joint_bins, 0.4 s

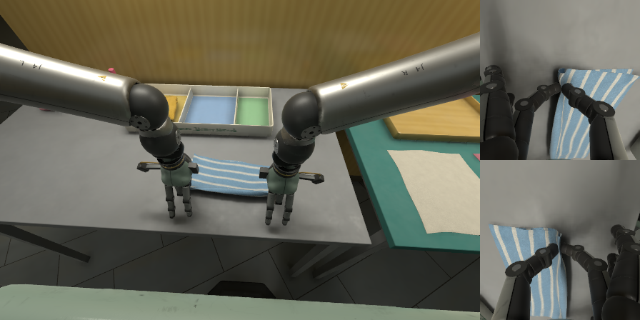R joints 113 22 -118 125 -63 3 11, 416 -86 35, 7 0 -100, -100 2 -7, 0, tips 0 -10 144, 23 77 145, 0 7 146, -23 80 145. L joints 116 37 -124 130 -63 0 -4, 427 178 35, 9 0 -100, 100 -3 9, 0, tips 0 11 145, 23 -86 142, 0 -6 147, -23 -78 145. Torso joints 659. Base. Head 3 52. Camera 130 4 559, 61 3 -79, 5 -100 0

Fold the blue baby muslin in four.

128 126 124 133 132 126 133 0 128 128 128 128 128 128 128 128 128 128 128 128 126 129 127 133 129 125 131 0 128 128 128 128 128 128 128 128 128 128 128 128 127 128 128 128 128 128
